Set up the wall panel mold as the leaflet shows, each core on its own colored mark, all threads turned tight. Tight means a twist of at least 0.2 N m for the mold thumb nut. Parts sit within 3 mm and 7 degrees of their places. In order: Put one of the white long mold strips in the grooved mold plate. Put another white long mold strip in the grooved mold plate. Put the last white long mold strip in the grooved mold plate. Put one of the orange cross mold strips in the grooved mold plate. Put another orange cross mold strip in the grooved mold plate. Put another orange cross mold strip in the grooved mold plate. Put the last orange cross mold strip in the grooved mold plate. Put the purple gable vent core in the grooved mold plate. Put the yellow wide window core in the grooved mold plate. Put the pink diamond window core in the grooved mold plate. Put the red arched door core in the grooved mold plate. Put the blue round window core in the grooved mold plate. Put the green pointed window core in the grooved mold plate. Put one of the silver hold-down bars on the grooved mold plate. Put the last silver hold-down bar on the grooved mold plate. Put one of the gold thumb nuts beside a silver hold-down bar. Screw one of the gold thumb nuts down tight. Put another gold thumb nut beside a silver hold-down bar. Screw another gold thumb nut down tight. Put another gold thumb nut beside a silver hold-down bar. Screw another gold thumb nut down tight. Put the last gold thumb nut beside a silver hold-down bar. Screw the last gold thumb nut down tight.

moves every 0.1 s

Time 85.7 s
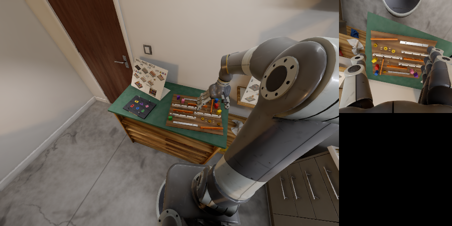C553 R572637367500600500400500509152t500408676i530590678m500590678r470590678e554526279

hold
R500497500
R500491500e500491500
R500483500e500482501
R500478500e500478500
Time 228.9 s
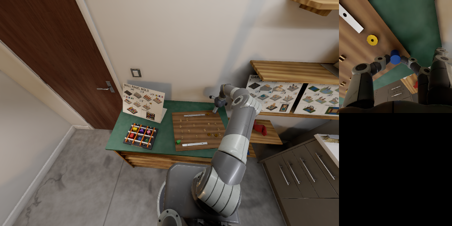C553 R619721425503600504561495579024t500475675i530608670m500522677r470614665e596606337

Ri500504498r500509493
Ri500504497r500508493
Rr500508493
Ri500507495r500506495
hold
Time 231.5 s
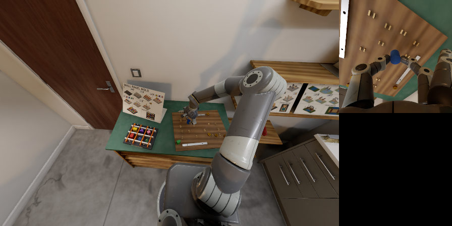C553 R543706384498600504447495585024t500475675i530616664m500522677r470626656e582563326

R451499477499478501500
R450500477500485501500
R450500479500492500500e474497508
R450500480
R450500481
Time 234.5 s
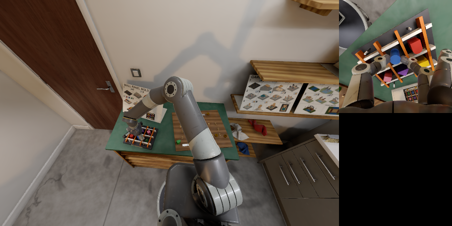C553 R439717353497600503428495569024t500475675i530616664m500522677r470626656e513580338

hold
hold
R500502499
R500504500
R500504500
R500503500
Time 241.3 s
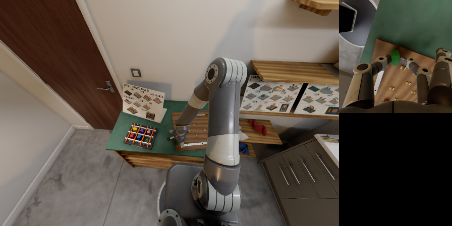C553 R522721343499600504462496592016t500479675i530611668m500518677r470622659e549557330

hold
hold
R500492500
R498483500500499500500
R488476501501498500500
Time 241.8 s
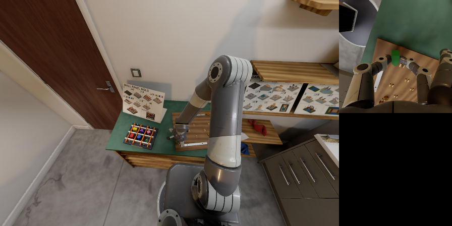C553 R521716343499600505461495592016t500479675i530616664m500518677r470627655e550554327

R475475501500496500500
R460482503500489500500
R450492504500481500500
R446498504499475500500
R446500504499471500500
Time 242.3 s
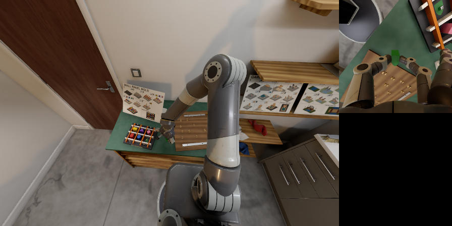C553 R497709345497600504434496575016t500479675i530616664m500518677r470627655e546553327

R447500505500470501500e486519517
R447500505500470501500e484520516
R447500504500472500500e480521514
R447500504501475500500e477521513
R450501504501482501500
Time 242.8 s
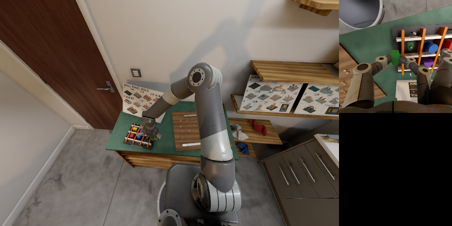C553 R467709348496600502405496531016t500479675i530616664m500518677r470627655e536565335

R456502504500489501500
R468504503500495501500
R480506502
R491504500
hold
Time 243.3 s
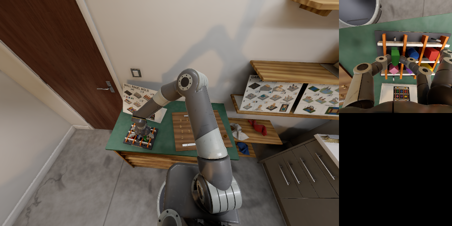C553 R454712349495600501403495525016t500479675i530616664m500518677r470627655e526572338

hold
hold
R501506501
R502511501500499500500
R501511500
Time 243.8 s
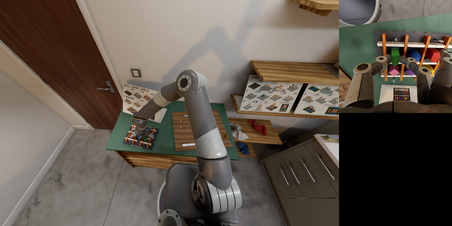C553 R455715349495600501403495524016t500479675i530616664m500518677r470627655e525573339

R500508500
R500507500
R501506500
R501507500
R500507500
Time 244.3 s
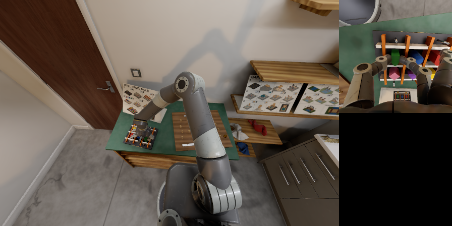C553 R455719349495600501403495524016t500479675i530616664m500518677r470627655e524576340

R500504500
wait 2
Rt500507498i500504497m500489496r500501499
R501500500t500499500i500499500m500499500r500499500
Rt500498500i500499500m500501500r500499500
R500499500t500497500m500502500
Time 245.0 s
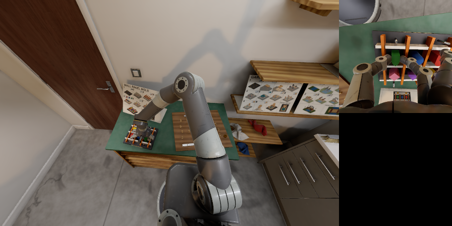C553 R455719349495600501403495524019t500478675i530615664m500521678r470622659e524576340

R500498500t500497500r500503497
R501496500
R501491500t500498500
R500487500t500499500
R500481499i500501500m500501500
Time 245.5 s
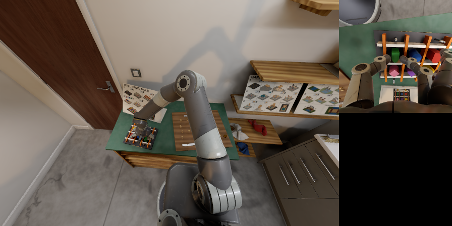C553 R455714349495600501403495524022t500475675i530615664m500521677r470622659e525574339

R500477500i500504497m500502500r500503497e509488495
R500480500t500499501i500506496m500503501e508490496
R500486500t500498501i500507495e505493497
R500494500i500505496r500504496e502497498
Ri500502498m500501500e500500499
